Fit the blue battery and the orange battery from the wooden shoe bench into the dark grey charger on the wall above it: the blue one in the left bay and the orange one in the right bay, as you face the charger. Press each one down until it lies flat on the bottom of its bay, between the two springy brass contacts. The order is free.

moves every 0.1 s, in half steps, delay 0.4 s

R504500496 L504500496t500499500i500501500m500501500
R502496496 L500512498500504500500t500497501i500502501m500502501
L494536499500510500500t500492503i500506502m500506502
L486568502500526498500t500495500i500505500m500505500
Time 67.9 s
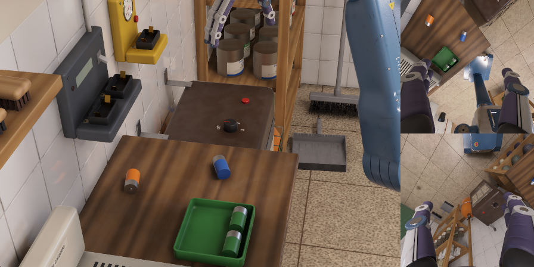C537 R612657605500600500415500447126t500425646i512574647m488574647e657595531 L516657545500600500585500553126t500575645i512426647m488426647e562595472

L479592506502548496500
L475608507501568494500i500502499m500502499
L475614507501582494500t500498499i500503499m500503499
R504498496 L477612507503588494500i500504499m500504499
L478604504505588493500t500496500i500504500m500504500
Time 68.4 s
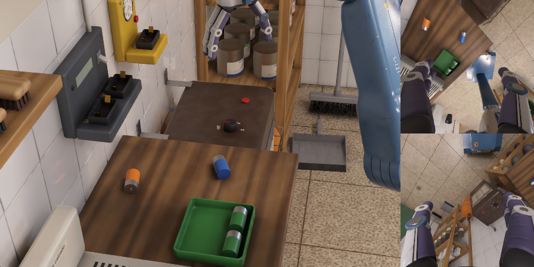C537 R612657605500600500415500447126t500425646i512574647m488574647e657596531 L514667546501600500591499541120t500569647i512432648m488432648e560597473

L478604504507590493500t500497500i500505500m500505500
L478602504507588493500t500496500i500505500m500505500
L478602504507586493500i500505500m500505500
L480606504509586493500t500496500i500505500m500505500
L484604502509580493500t500492500i500505500m500505500
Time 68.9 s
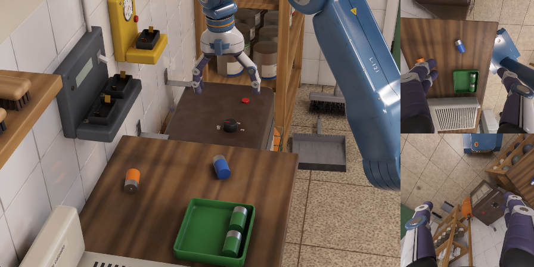C537 R612657605500600500415500447126t500425646i512574647m488574647e657596531 L507697549507600499594493466112t500566646i512436647m488436647e548605481

L490598501510570495500t500496500i500505500m500505500
L496586498508554495500t500492500i500505500m500505500
L500568496506540497500t500499500i500504500m500504500
L504552496504526500500t500498500i500503500m500503500
L504536496502512500500t500499500
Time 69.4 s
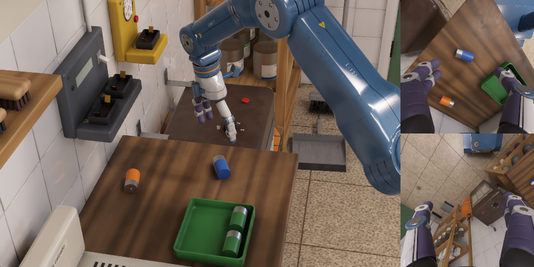C537 R612657605500600500415500447126t500425646i512574647m488574647e657596531 L502725551513599497544492411097t500558646i512444647m488444647e536619491

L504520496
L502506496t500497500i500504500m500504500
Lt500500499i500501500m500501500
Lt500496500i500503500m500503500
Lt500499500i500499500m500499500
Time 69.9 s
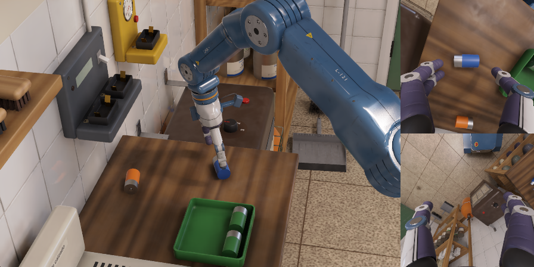C537 R612657605500600500415500447126t500425646i512574647m488574647e657596531 L502740551515599497519494402089t500554646i512448647m488448647e532630497

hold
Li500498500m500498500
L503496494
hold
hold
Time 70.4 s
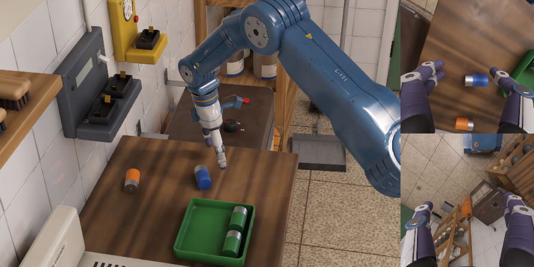C537 R612657605500600500415500447126t500425646i512574647m488574647e657596531 L502741551515599497519494402084t500552646i512451646m488451646e532631497

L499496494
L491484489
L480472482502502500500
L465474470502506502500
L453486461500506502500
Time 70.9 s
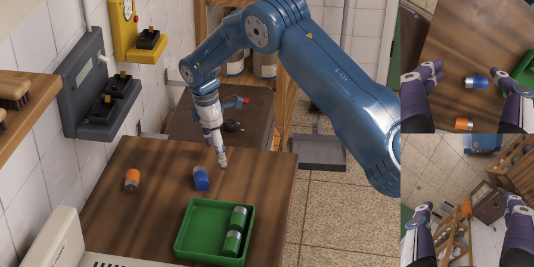C537 R612657605500600500415500447126t500425646i512574647m488574647e657596531 L502741551515599497519494402086t500552646i512449647m488449647e532630497

L451498459500506500500
L462506466500504500500
L477514476
L491514487
L499508492
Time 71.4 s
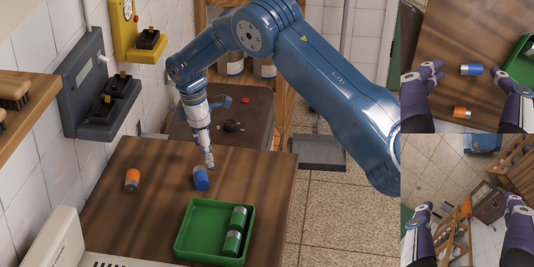C537 R612657605500600500415500447126t500425646i512574647m488574647e657596531 L494736545515599498516495401086t500552646i512449647m488449647e528629491

hold
hold
hold
L501506494t500498500i500501500m500501500
L504512496t500494500i500504500m500504500
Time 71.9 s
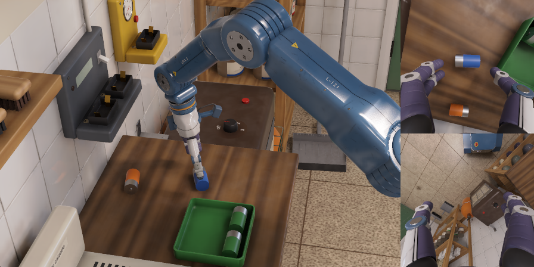C537 R612657605500600500415500447126t500425646i512574647m488574647e657596531 L489740542515599497514495401086t500552646i512449647m488449647e523631489

L504520496t500496500
L506526495t500494500i500505500m500505500
L505528493t500499500i500504500m500504500
L505524493t500499500i500505500m500505500
L503520494t500499500
L504514496t500498500i500503500m500503500
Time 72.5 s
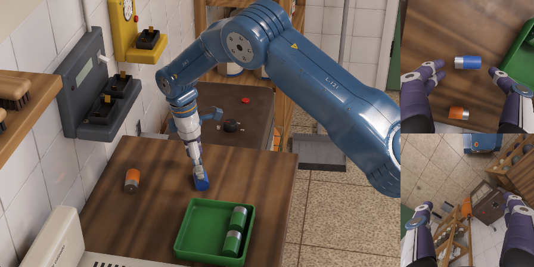C537 R612657605500600500415500447126t500425646i512574647m488574647e657596531 L490742542515599497514495401080t500548646i512452646m488452646e523633490

L504510496t500497500
L503508494i500503500m500503500
L501502494t500493500i500507500m500507500
Lt500499500i500500501m500500501
Lt500495500i500505500m500505500
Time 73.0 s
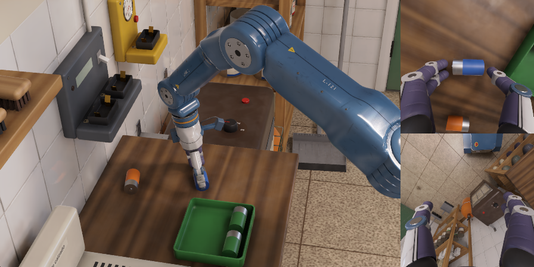C537 R612657605500600500415500447126t500425646i512574647m488574647e657596531 L490749542515599497514495401072t500546646i512457646m488457646e523636492

Lt500495500i500505500m500505500
Lt500495500i500505500m500505500
Lt500500499i500501500m500501500
Lt500491498i500507499m500507499
Lt500481496i500514497m500514497
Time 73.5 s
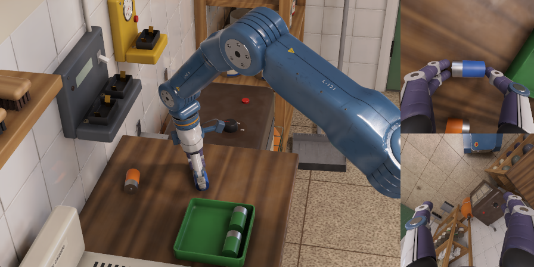C537 R612657605500600500415500447126t500425646i512574647m488574647e657596531 L491750542515599497514495401062t500540646i512462647m488462647e522637492

Lt500473493i500520495m500520495
hold
Lt500473493i500521496m500521496
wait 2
L500476496
L497450494498502502500
L493420493501504510500
L489402489504508516500
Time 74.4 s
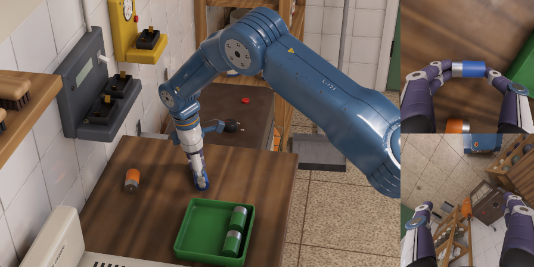C537 R612657605500600500415500447126t500425646i512574647m488574647e657596531 L491750542515599497514495401055t500537645i512465646m488465646e522637492

L478392482504510522500
L469390475503512526500
L459392470503514530500
L452396467501514532500
L452400465502514534500
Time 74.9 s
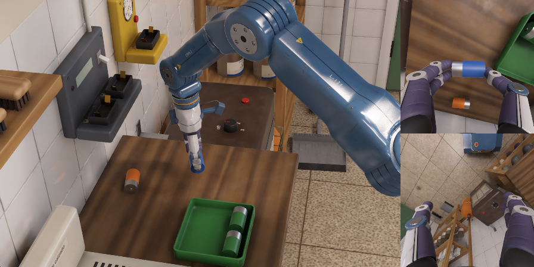C537 R612657605500600500415500447126t500425646i512574647m488574647e657596531 L488733541507600499510498401055t500537645i512465647m488465647e525627487

L450398463502516536500
L452398463500516534500
L452400465498514534500
L450404465498512532500
L448410469497512530500
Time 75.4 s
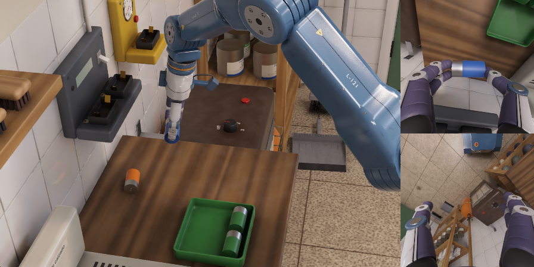C537 R612657605500600500415500447126t500425646i512574647m488574647e657596531 L476707535479598503496502400055t500537645i512465647m488465647e530611471

L445424476497510525500
L444438482498506520500
L447460490498504516500
L453476495497504512500
L464488498
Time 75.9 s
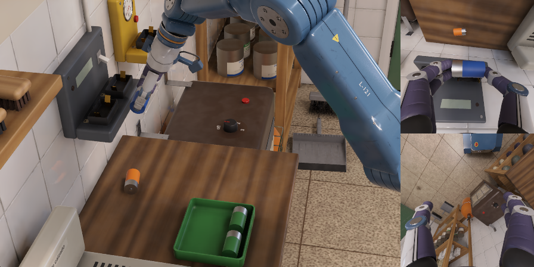C537 R612657605500600500415500447126t500425646i512574647m488574647e657596531 L462682528453588507483499401055t500537645i512465647m488465647e534603456

L475494497
L487496495
L499498494500500502500
hold
hold
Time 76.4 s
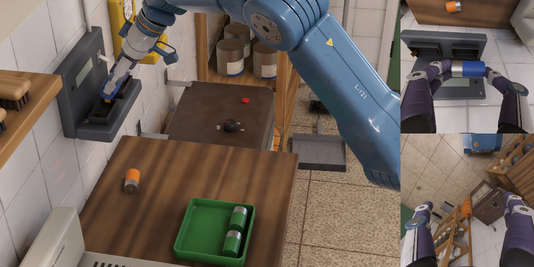C537 R612657605500600500415500447126t500425646i512574647m488574647e657596531 L449674527445583507480495402055t500537645i512465647m488465647e531605455

L503496492
hold
hold
hold
hold
L493514495502498500500
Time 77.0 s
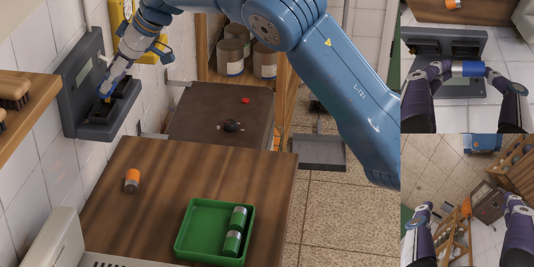C537 R612657605500600500415500447126t500425646i512574647m488574647e657596531 L448674528445583508479495402055t500537645i512465647m488465647e531606455

L484530498
L480538498502498500500
L482536500502498500500
L492532497502498500500
L499528494
L505522491
L505516489
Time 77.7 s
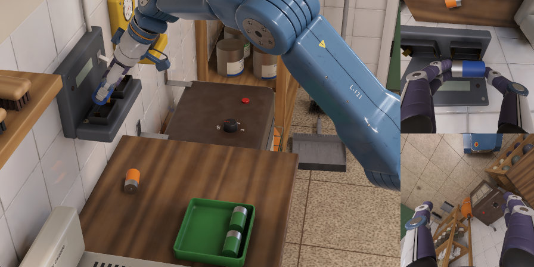C537 R612657605500600500415500447126t500425646i512574647m488574647e657596531 L445679529445583508480496402055t500537645i512465647m488465647e528608457

L503508490
L501504490t500480496i500516497m500516497
Lt500493499i500506499m500506499
Lt500501500i500499500m500499500
L501502490t500503500i500497500m500497500
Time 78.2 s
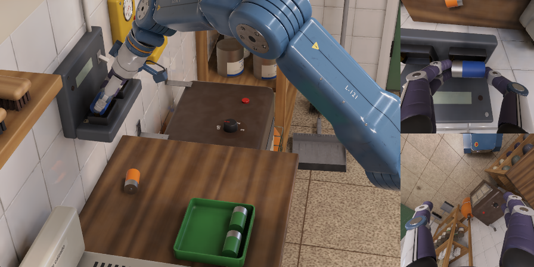C537 R612657605500600500415500447126t500425646i512574647m488574647e657595531 L443685529444583509481498402055t500537645i512465647m488464647e525611459

Lt500504500i500496500m500496500
L501502492
Lm500498500
Li500498500
L503494492
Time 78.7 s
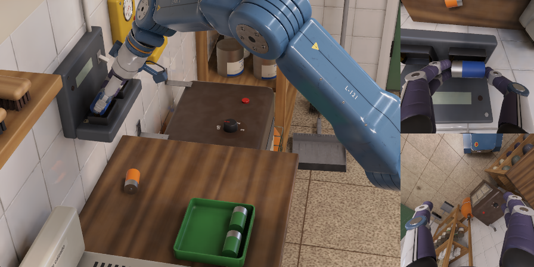C537 R612657605500600500415500447126t500425646i512574647m488574647e657596531 L443686529445583509481498402059t500539645i512462647m488462647e525611459

L503476492504502500500
L504460496510506497500
L509460511517512494500
L515472527523516493500
L516482532524518495500
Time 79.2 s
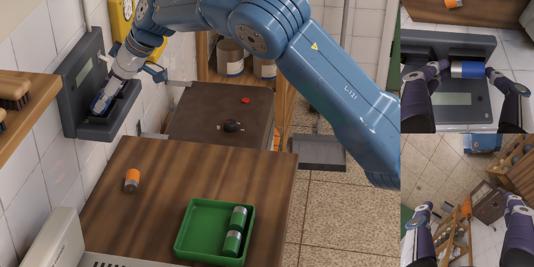C537 R612657605500600500415500447126t500425646i512574647m488574647e657596531 L443685529445583509480498402065t500541645i512459647m488460647e525611459

L513492529520514496500
L509508513512508499500
L504522500506502499500
L503530492
L501540492
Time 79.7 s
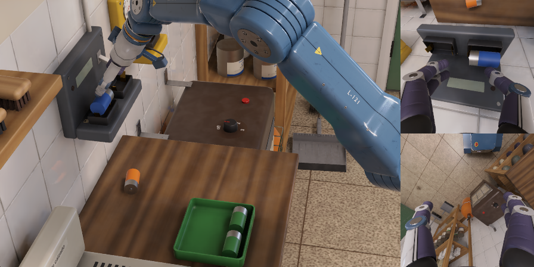C537 R612657605500600500415500447126t500425646i512574647m488574647e657596531 L446678537451582530468515406065t500541645i512459647m488459647e526609453

L499546494t500499501
L498546498
L498554498
L498562498t500498502
L496560496
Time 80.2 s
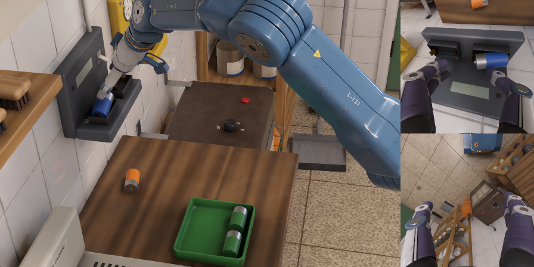C537 R612656604500600500415500447126t500425646i512574647m488574647e657595531 L446681538451580534466518408068t500544645i512459647m488459647e524610453

L496560498
Lt500504503
Lt500505503
L496544498t500506503
L496518498t500507502
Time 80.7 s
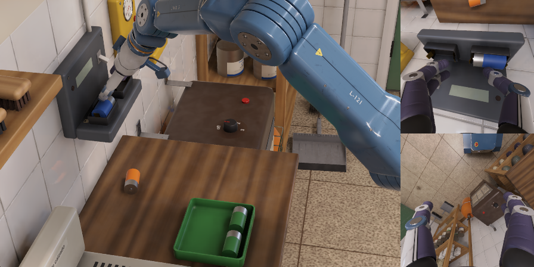C537 R613656604500600500415500447126t500425646i512574647m488574647e657595531 L446683538448579532466515407062t500538644i512459647m488459647e524611454

L498490498t500509502i500499500m500498500
L513478495t500510501
L540472484i500498500m500497500
L578474473502498498500t500500499i500498500
L597490471498496498500t500499499i500497500m500497500
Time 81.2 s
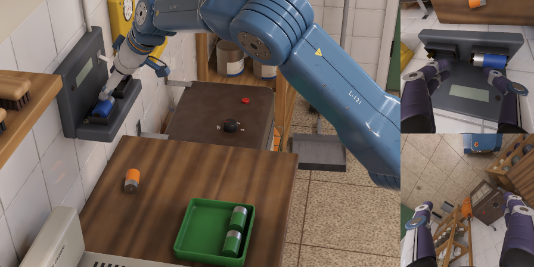C537 R613657604500600500415500447126t500425646i512574647m488574647e657596531 L446682538450581532466516407063t500540646i512459647m488459647e524611454

L584536481493492495500m500498500
L555584492489488491500t500501499i500497500m500497500
L523612504487484489500m500498500
L505620508485482490500t500502500i500497500m500497500
L497616508485482490500t500502500m500498500
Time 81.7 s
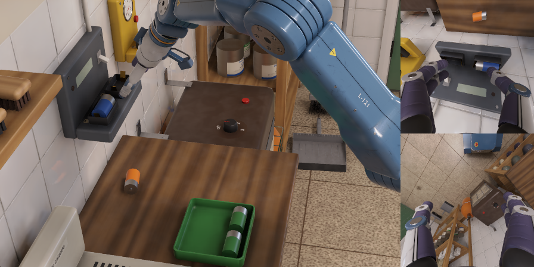C537 R613656604500600500415500447126t500425646i512574647m488574647e657596531 L461678535452581532468518407073t500546646i512456647m488456647e530605447

L497612506485482492500t500503500i500497500m500497500
L491610507485482494500m500498500
L485610506485482496500t500503500i500497500m500497500
L478596504488486497500i500498500m500498500
L474584499490488497500t500502500i500497500m500497500
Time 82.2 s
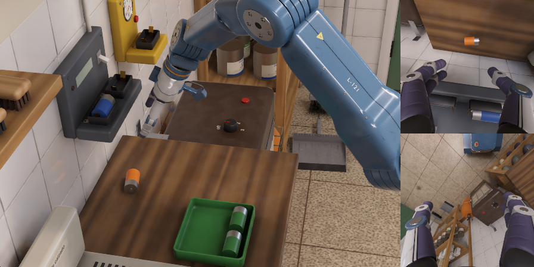C537 R612657605500600500415500447126t500425646i512574647m488574647e657596531 L465708538456589514483508402078t500548646i512453647m488453647e529609465

L475564495494492499500i500498500m500498500
L479550492496494500500
L483532494
L487522493
L491510493
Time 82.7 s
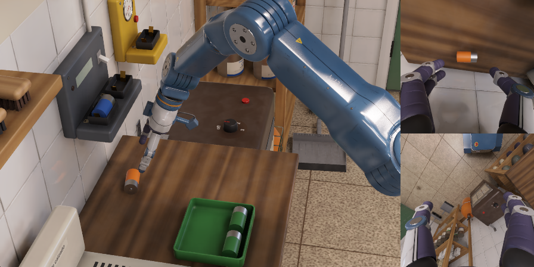C537 R612657605500600500415500447126t500425646i512574647m488574647e657595531 L459734540459591497497496400084t500551646i512450647m488450647e525627486

hold
hold
L503496492
hold
hold
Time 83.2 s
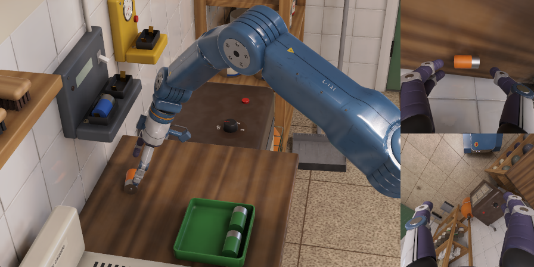C537 R612657605500600500415500447126t500425646i512574647m488574647e657596531 L455741541459591496499495400085t500552646i512449647m488449647e522636490

L501498494
L502498496
hold
L503498492
hold
hold
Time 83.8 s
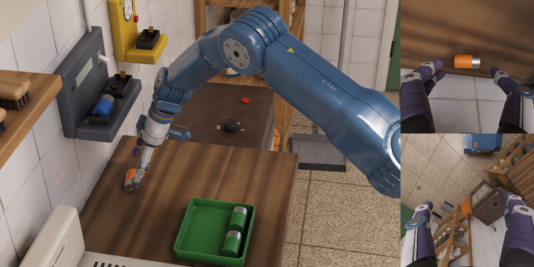C537 R612657605500600500415500447126t500425646i512574647m488574647e657596531 L455741541459591496498495400085t500552646i512449647m488449647e522636490

L499502492t500499500i500501500m500501500
L497510490500500500500t500496500i500504500m500504500
L493518489t500494500
L491520489t500496500i500504500m500504500
L491520491i500504500m500504500
L493520491t500499500i500505500m500505500
L493516491
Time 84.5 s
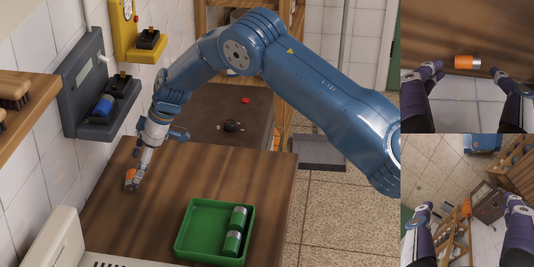C537 R612657605500600500415500447126t500425646i512574647m488574647e657596531 L455743541459591496498495400084t500551646i512450647m488450647e521637490

L497512488t500498500i500503500m500503500
L497506490t500497500
L499504490t500499500i500502500m500502500
Lt500493500i500507500m500507500
Lt500498500i500502500m500502500
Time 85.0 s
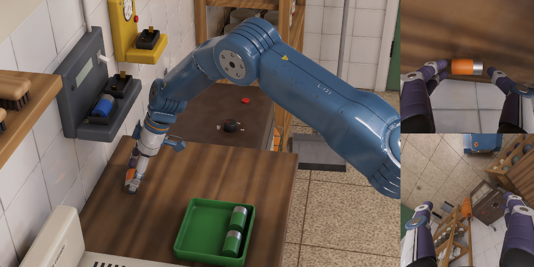C537 R612657605500600500415500447126t500425646i512574647m488574647e657596531 L452749540460591496498495400073t500546646i512456647m488456647e520642492

Lt500499500i500499500m500499500
Lt500495500i500505500m500505500
Lt500490500i500505500m500505500
Lt500494500
Lt500499500i500501500m500501500
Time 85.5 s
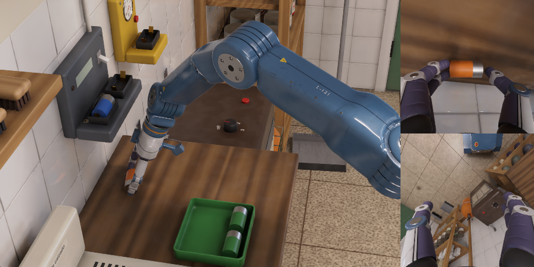C537 R612657605500600500415500447126t500425646i512574647m488574647e657596531 L451750540460591496498495400063t500541646i512461647m488461647e519644492

Lt500491498i500508499m500508499
Lt500480495i500516497m500515497
Lt500473492i500521495m500521495
Li500520496m500520496
Lt500474493i500521496m500521496
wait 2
L519478490
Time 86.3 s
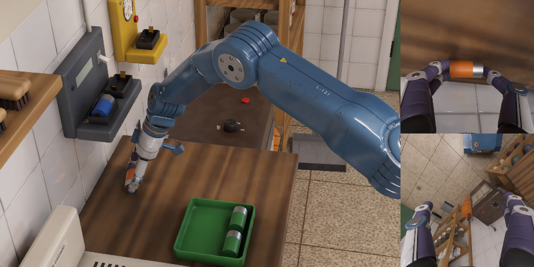C537 R612657605500600500415500447126t500425646i512574647m488574647e657596531 L451750540460591496498495400055t500536645i512464646m488464646e519644492

L537458486502498500500
L557434484508484501500
L567418483514468502500
L563410489526446501500
L552410494534430500500
L538412498538422498500
L528414501540418498500
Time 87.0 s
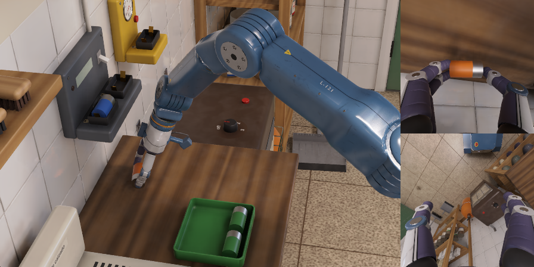C537 R611657605500600500415500447126t500425646i512574647m488574647e657596531 L458743539460592497502498400055t500536645i512464646m488464647e522634489

L523418504538420498500
L519422504538422498500
L519424504538420496500
L517426504538420496500
L517426506538422494500
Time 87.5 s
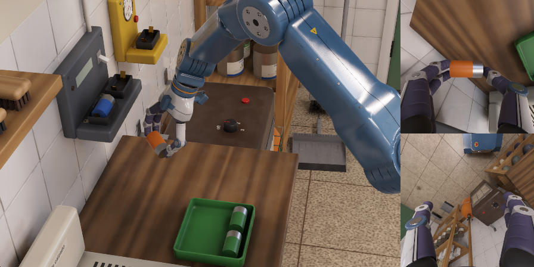C537 R612657605500600500415500447126t500425646i512574647m488574647e657596531 L470721539461592501558526423055t500536645i512464646m488464647e531616481

L517426506538422494500
L517424506538420494500
L515424504537420492500
L507422507537420492500
L493422511537420490500
